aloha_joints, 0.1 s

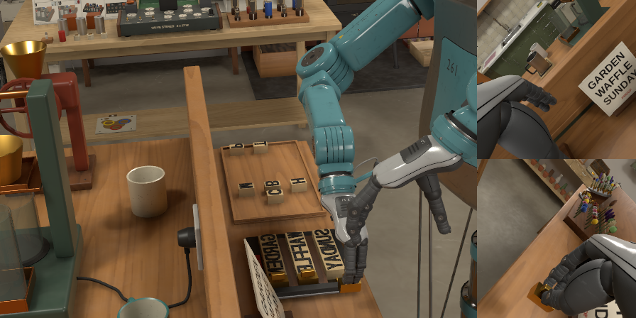R joints 56 9 -85 86 55 -46 -4, 385 117 86, 4 5 -100, 19 98 6, 3, tips 15 39 124, 22 56 126, 4 57 125. L joints 52 84 -43 126 74 -64 28, 416 341 311, 0 0 -100, -97 26 0, 96, tips 15 12 123, 21 -106 124, 4 -106 125. Torso joints 445. Base. Camera 834 1123 853, -23 -87 -44, -96 28 -5
[0.909, 1.461, -0.749, 2.193, 1.293, -1.125, 0.488, 1.00, 0.015, 0.012, 0.123, 0.021, -0.106, 0.124, 0.004, -0.106, 0.125, 0.986, 0.162, -1.482, 1.497, 0.968, -0.799, -0.069, 0.03, 0.015, 0.039, 0.124, 0.022, 0.056, 0.126, 0.004, 0.057, 0.125, 0.445, 0.000, 0.000, 0.000]

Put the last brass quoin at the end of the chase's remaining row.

[0.910, 1.461, -0.749, 2.193, 1.292, -1.127, 0.488, 1.00, 0.015, 0.012, 0.123, 0.021, -0.106, 0.124, 0.004, -0.106, 0.125, 0.979, 0.287, -1.489, 1.627, 0.952, -0.826, -0.065, 0.00, 0.017, 0.059, 0.117, 0.020, 0.043, 0.121, 0.005, 0.050, 0.122, 0.445, 0.000, 0.000, 0.000]
